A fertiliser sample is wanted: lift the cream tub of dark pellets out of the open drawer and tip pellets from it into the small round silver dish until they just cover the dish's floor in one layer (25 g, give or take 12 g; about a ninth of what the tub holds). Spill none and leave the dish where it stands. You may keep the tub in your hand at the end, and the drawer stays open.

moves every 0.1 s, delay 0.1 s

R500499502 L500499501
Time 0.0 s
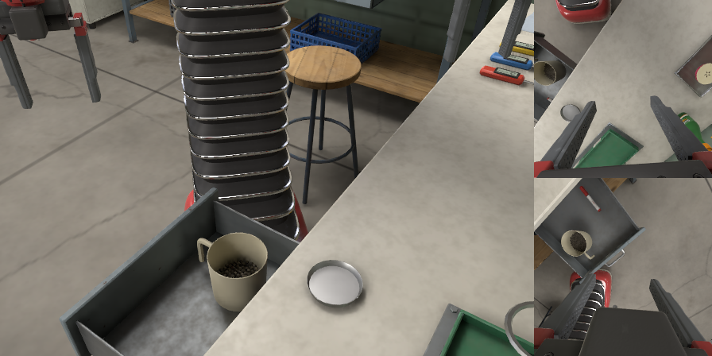C541 R430594395500600500401500484080e421530443 L583591419500600500599500516080e579529468

L497503499499501501500
L493511496499504502500
L485525491499508504500
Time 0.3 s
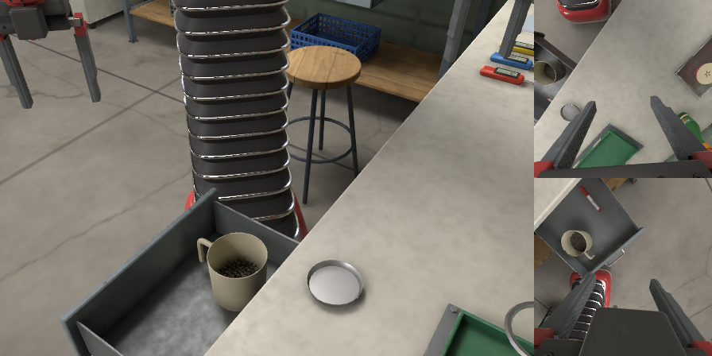C541 R430594395500600500401500484080e421530443 L583591419499600500599501516080e579530468

L476539485498512506500
L467550481498516507500
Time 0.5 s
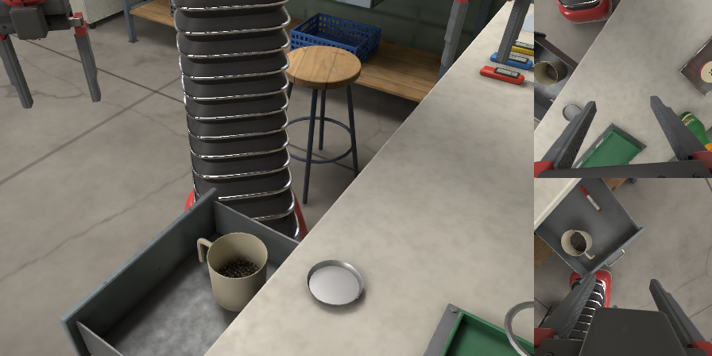C541 R430594395500600500401500484080e421530443 L581595417497600499599503512080e578533466

L461557480497518508500
L457559482497520507500
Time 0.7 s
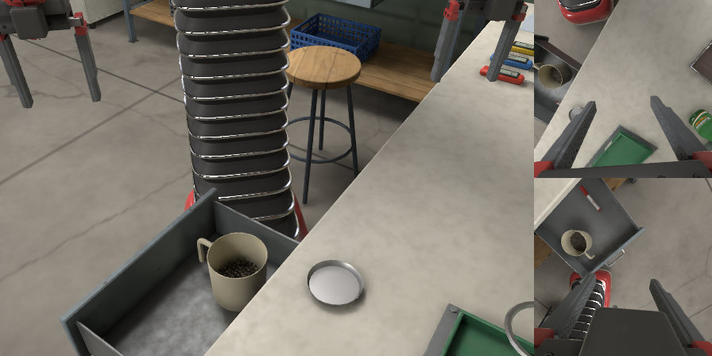C541 R430594395500600500401500484080e421530443 L576603414493600499600507503080e576538463

L454559485497521506500
L451556486497522505500
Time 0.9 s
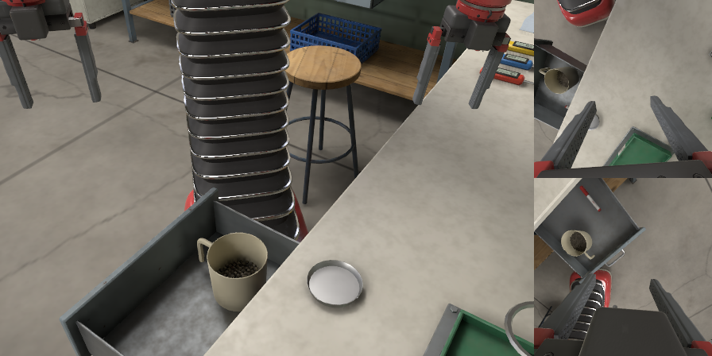C541 R430594395500600500401500484080e421530443 L569612411489599499599511493080e574544461

L449555489498523503500
L446552491498524501500
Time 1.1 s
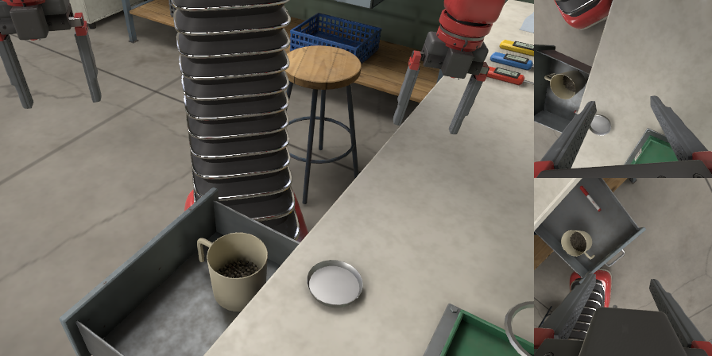C541 R430594395500600500401500484080e421531443 L562621409486599499597513481080e569549458

L444551495498525499500
L443547496497526498500
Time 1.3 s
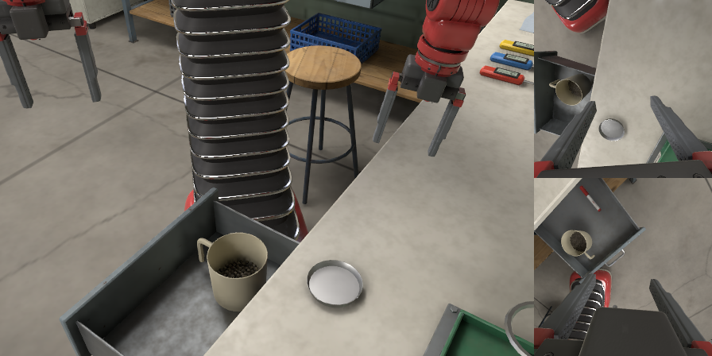C541 R430594395500600500401500484080e421530443 L554629407486599501594514469080e564554456

L443544499497526496500
L444540501497526495500
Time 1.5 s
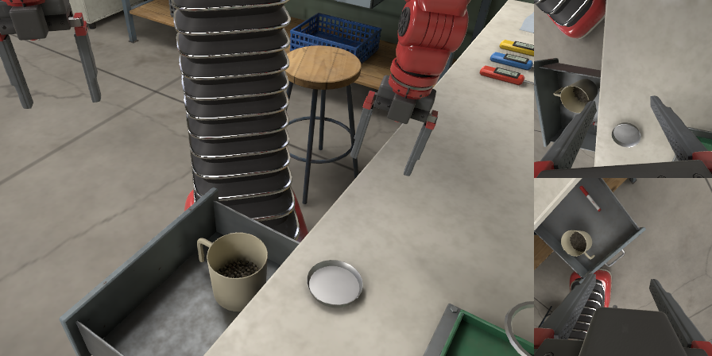C541 R430594395500600500401500484080e421530443 L545637407486599502589513456080e557557454

L445538503498526494500
L445535505497525494500
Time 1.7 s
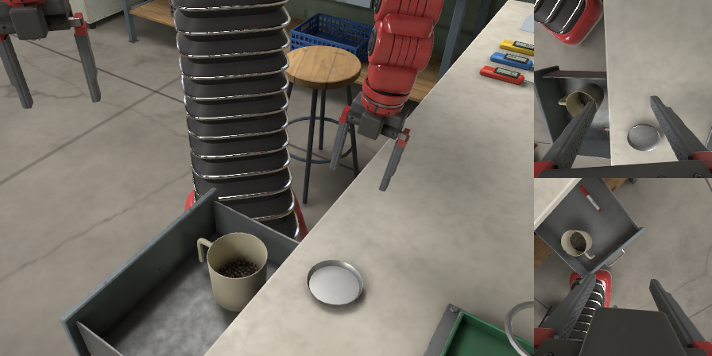C541 R430594395500600500401500484080e421530443 L536643407489599502582510444080e550560452

L445534507497525494464
L445534511497525494500
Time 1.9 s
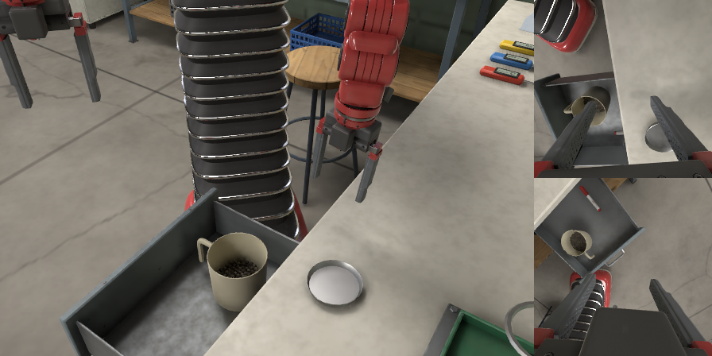C541 R430594395500600500401500484080e421530443 L528649407493600502574507434080e542563452

L444533512497526495500
L444531514497526495500
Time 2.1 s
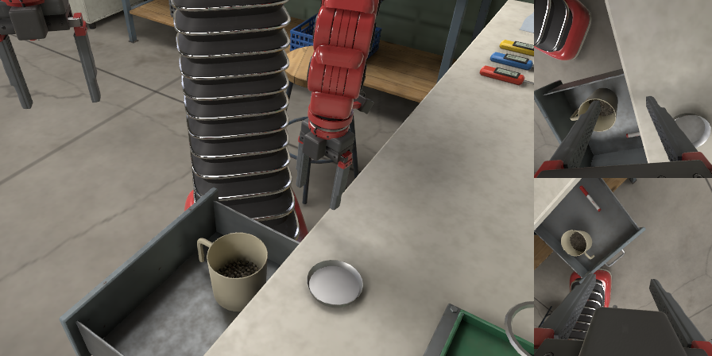C541 R430594395500600500401500484080e421530443 L520654409496600501565503424053e535565451

L443530516496526496500
L443531519496526496500
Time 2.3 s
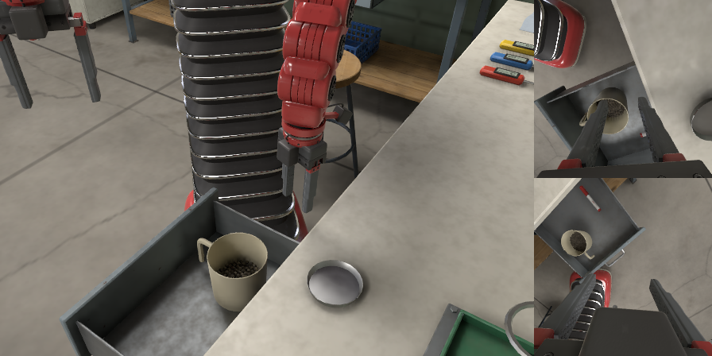C541 R430594395500600500401500484080e421530443 L511659411499600500554501416044e527568452

L443532522496526497500
L446534520497524498500
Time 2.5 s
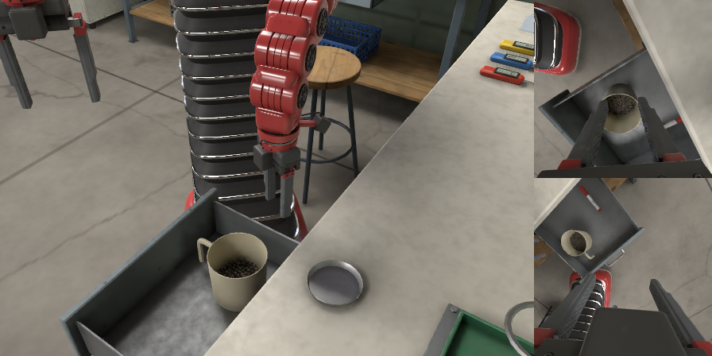C541 R430594395500600500401500484080e421530443 L502665414501600499542498409044e520571454

L450536519498521500500
L459534516499517500500
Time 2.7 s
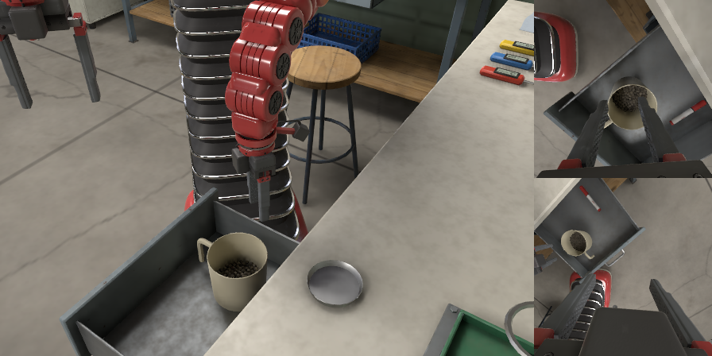C541 R430594395500600500401500484080e421530443 L494670417502600497530497405044e513575455

L470528512499512501500
L482517507499508501500
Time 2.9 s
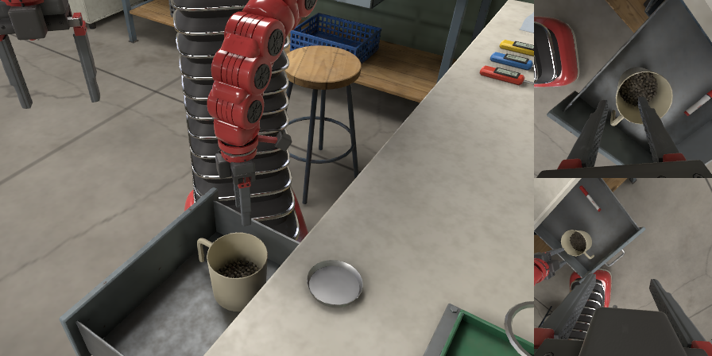C541 R430594395500600500401500484080e421530443 L487676419501600497521497402044e509579456

hold
hold
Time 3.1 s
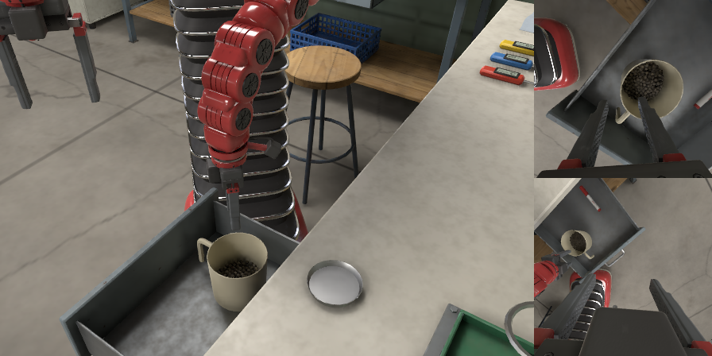C541 R430594395500600500401500484080e421530443 L484678420501600496517496401044e508581456

hold
hold
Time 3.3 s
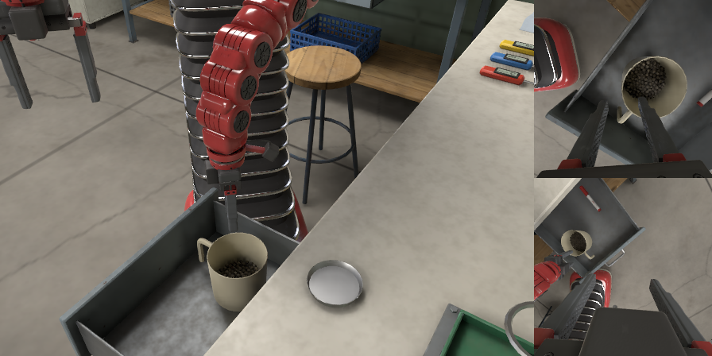C541 R430594395500600500401500484080e421530443 L484679420500600496516496401044e508581456

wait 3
L501498502
hold
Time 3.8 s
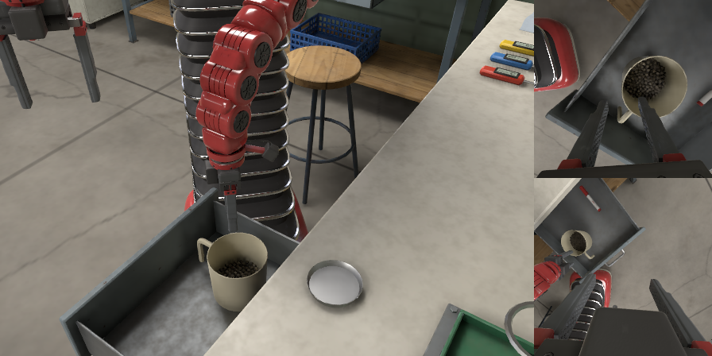C541 R430594395500600500401500484080e421530443 L484679420500600496516496401044e508581456

hold
L501498502
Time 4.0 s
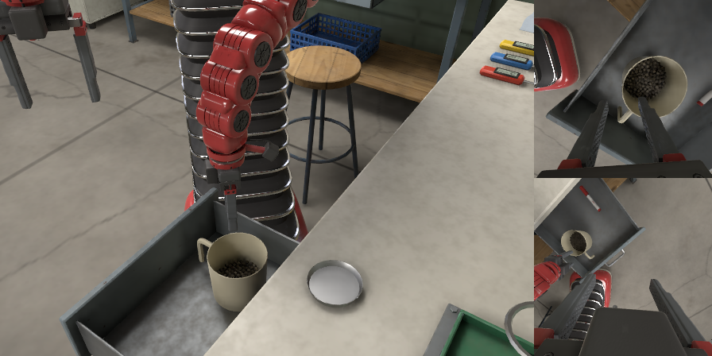C541 R430594395500600500401500484080e421530443 L484679421500600496516496401044e508581456

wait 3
L501504501500500500490
L501511501
